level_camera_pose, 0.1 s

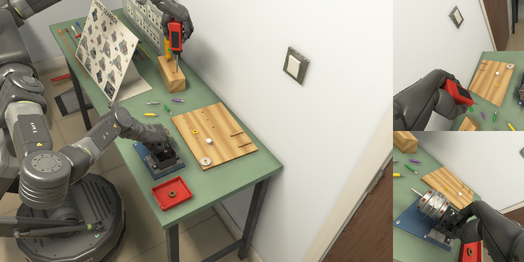R -114 894 769, 6 100 0, 88 -6 47, 3, tips 15 37 124, 24 54 125, 6 55 126, -10 43 56, -22 41 51. L -52 641 1052, 0 100 0, -99 0 13, 36, tips 15 -20 125, 21 -70 125, 4 -71 125, -13 -68 121, -27 -67 109. Base. Camera 992, 2 72 69, 100 -3 0
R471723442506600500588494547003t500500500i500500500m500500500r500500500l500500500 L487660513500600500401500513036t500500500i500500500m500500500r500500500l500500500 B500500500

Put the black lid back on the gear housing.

R471724442509600502588491547000t502510497i498493497m499495498 L487660513500600500401500512021t502461487i499522493m500513495r501505499
